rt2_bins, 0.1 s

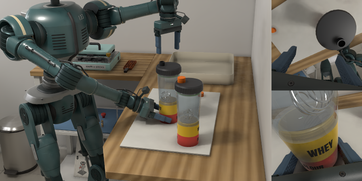R 477 219 30, 67 64 -38, 69 -72 0, 77. L 435 264 307, -1 1 -100, -13 -99 0, 86. Base. Camera 1564 -962 799, -68 63 -38, 68 73 -3

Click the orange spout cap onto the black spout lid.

0 128 128 128 128 128 128 86 118 139 118 128 128 136 138 128 128 128
